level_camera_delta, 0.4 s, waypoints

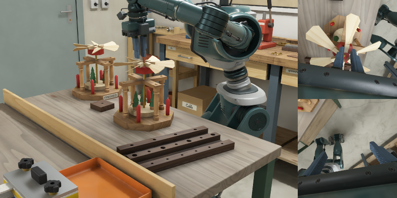R -7 140 1840, 0 100 0, -17 0 99, 110. L -30 255 1270, 6 100 6, 83 -8 55, 17. Base. Camera 500, 0 32 95, 100 -1 0

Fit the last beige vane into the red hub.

R501499500 L560450500500498500523 B500500500
